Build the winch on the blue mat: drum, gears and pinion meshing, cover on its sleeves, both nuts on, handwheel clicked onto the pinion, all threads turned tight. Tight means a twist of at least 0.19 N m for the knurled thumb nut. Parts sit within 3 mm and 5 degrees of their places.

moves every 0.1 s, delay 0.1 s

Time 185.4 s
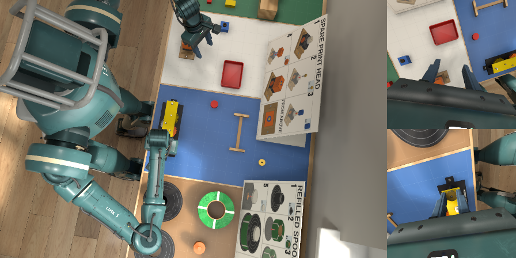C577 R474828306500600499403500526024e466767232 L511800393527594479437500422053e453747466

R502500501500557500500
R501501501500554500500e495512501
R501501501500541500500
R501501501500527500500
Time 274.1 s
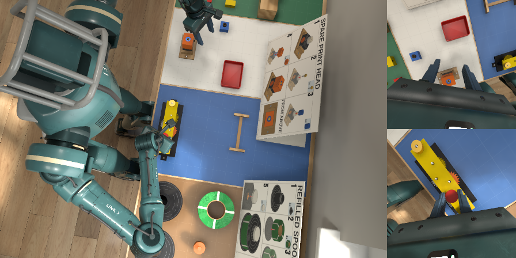C577 R475826319519594529583500445028e470754231 L513800405527594479438500422053e443744468

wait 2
R500500500
R500501500
hold
R499501500
hold
R500501500
R500501500500500500511
hold
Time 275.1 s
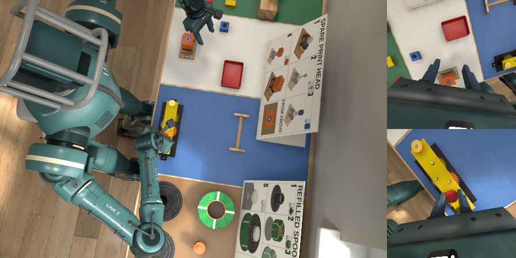C577 R475827319519594529583500445028e470754231 L513800405527594479438500422053e443744468

hold
hold
R500498500
R500491500
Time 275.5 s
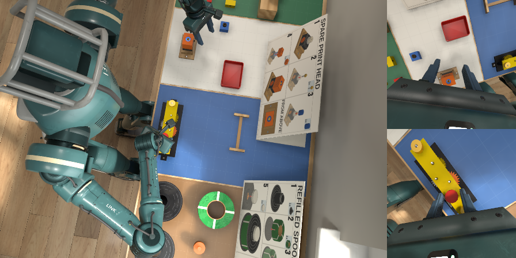C577 R475827319519594529583500445039e470754231 L513800405527594479438500422053e443744468

R501482498
R503474492
R505469484
R506468477
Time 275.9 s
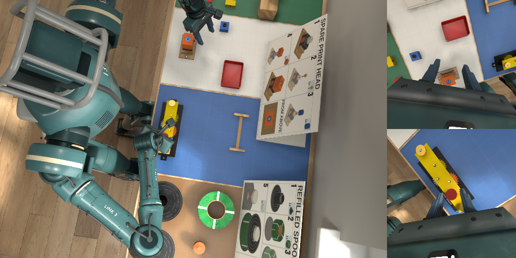C577 R476820318519594529583500445039e469749229 L513800405527594479438500422053e443744468

R507470474
R507471474
R506473475
R505478480
